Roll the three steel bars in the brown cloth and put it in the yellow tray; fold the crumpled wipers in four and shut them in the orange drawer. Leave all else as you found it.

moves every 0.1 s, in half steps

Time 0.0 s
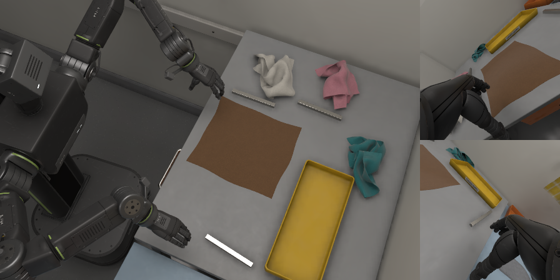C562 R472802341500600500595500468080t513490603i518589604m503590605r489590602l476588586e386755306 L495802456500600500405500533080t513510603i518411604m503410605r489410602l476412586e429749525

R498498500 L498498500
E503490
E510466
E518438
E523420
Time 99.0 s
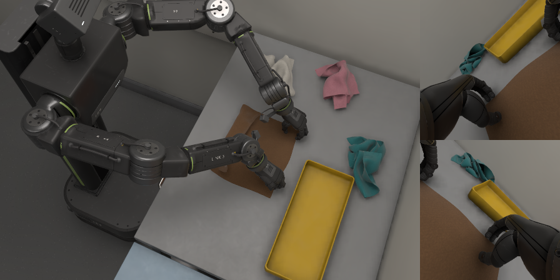C562 R547827388500600500590500457028t513519604i520560605m505560605r492534555l482532550e457759373 L568826431500600500410500543028t513481604i520440605m505440605r492466556l482467550e505759500

hold
hold
L498502500
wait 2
R494502501t500504500i500496500m500496500 L496502501t500495500i500505500m500504500
R492502502 L494502501
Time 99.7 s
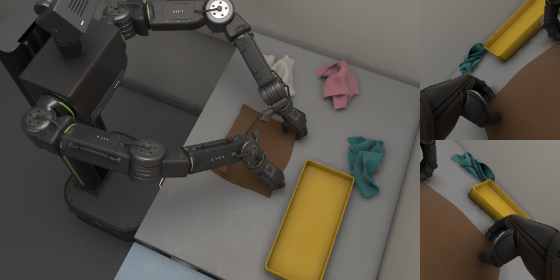C562 R547827388500600500590500457027t513519604i520559605m505559605r492534555l482532550e457760373 L567827431500600500410500543027t513481604i520441605m505441605r492466556l482467550e505759500

R492502502m500496500e499512494 L492502502m500504500
R492502502t500504500i500496500m500496500 L492502502t500496500i500505500m500504500
R492502502m500496500 L492502502t500496500i500505500m500504500
R490502502t500503500i500496500m500496500 L492502502i500505500m500504500
R490502502t500503500i500496500m500496500 L491502504t500496500i500505500m500505500
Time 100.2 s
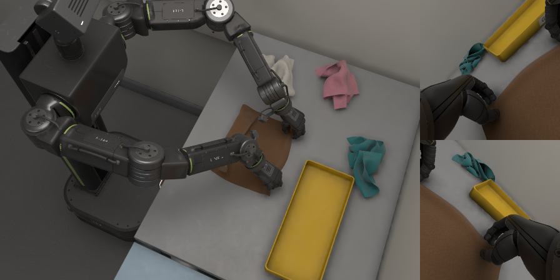C562 R546827388500600500590500457016t513524604i520554605m505553605r492534555l482532550e457760372 L566827431500600500410500543015t513476604i520448605m505447605r492466556l482467550e505759501

R490502502t500503500i500496500m500496500 Lt500496500i500505500m500504500
R490502502t500503500i500496500m500496501 L491502504t500496500i500506500m500504500
R490502502t500503500i500495500m500496500 L493502504t500496500i500506500m500505500
R492502502t500503500m500496500 L491502504t500495500i500506499
R492502502t500503501i500495500m500495500 Lt500495500i500506499m500505500
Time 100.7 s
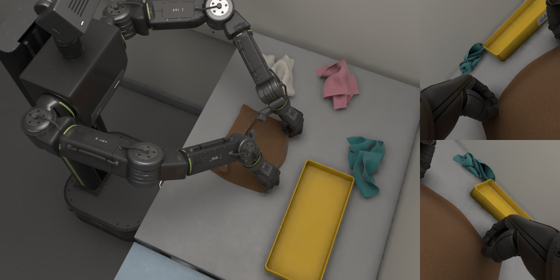C562 R545827389500600500590500457005t513529604i520548605m505547605r492534555l482532550e456760371 L565827432500600500410500543004t513471605i520455606m505453605r492466556l482467550e505759502

Ri500495500m500496500 L492502502t500495500i500506499m500505500
R494502501t499503500i500495500m500495500 Lt500495500m500505500
Rt499505500i500494499m500494500 Lt500493500m500506500
Ri499493498 Lt500492499m500506499
Rt500503499i499496499m499498499 Li499500500m499503499
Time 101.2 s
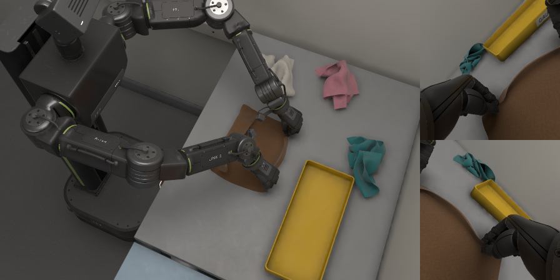C562 R544827389500600500590500457000t513531605i521544606m506542606r492534555l482532550e456759371 L565827432500600500410500543000t513468606i520461605m506458606r492466556l482467550e505758503

Rt501516494i497491496m498492495r500500499 Lt501482494i498505498m499508496r500500499l500500499
Rt503527488i495487494m498486492r500500497l500500498 Lt503470488i495511495m497514492r500500497l500500498
Rt504534483i493484492m498483490 Lt504463482i494514492m497518489
Rl501500498 Li494512493l500500498
Ri495483492r500500498l501501498 Li494510494r500500498l501500498
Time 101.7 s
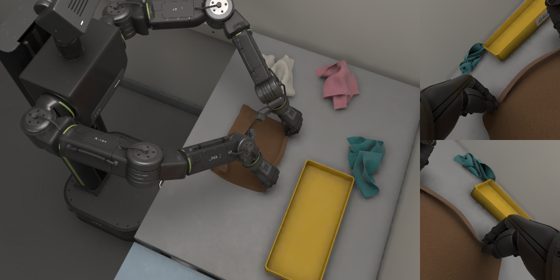C562 R544827389500600500590500457000t513531605i521541605m505541606r492534553l482532548e456759371 L564827432500600500410500543000t512465606i520464603m506458606r492466553l482467548e505758503

Rr500500498 Lr500500498
Ri493485493r500500498l500500498 Lr500500498l501500498
Rr500500498l500500498 Lr500500498l500500498
Rr500500498 Lr500500498
R496500499r500500498l500500498 L498500502r500500498l500500498
R496496501r499501498l500501499 L497496503r500500498
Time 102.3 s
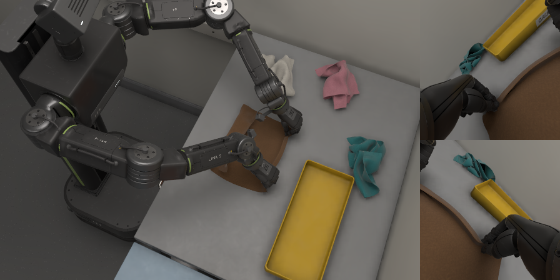C562 R544827389500600500590500457000t513531605i521540605m506541606r492534549l483533544e456759371 L564827432500600500410500543000t512464605i520464603m506458606r492467550l482467545e505758503

R494488501l500501499 L495490503r500499498l500499499
R492480502 L493482504l500499499
R488472503r500501499l500501499 L488474503498500500500i494511494
R485468505 L484468504t504473485r499499499l500499499
R481468506r500501499 L483466506
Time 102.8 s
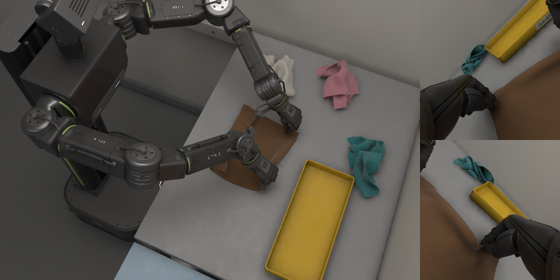C562 R543823390500600500590500457000t512532605i521540605m506541606r492535547l482535543e455757369 L563823433500600500410500543000t513458604i521462604m505461605r492465548l482466543e505757505

R479466509 L479466509
R476466510 L476466510t503473485m498514491r500499499e495474515
R472464511 L472464512e494474520
R470462511 L470462513t499505501i499497501m500497500r500500503l500501502
R468462513 L470460511t498506500i500496501r500501505l500501504
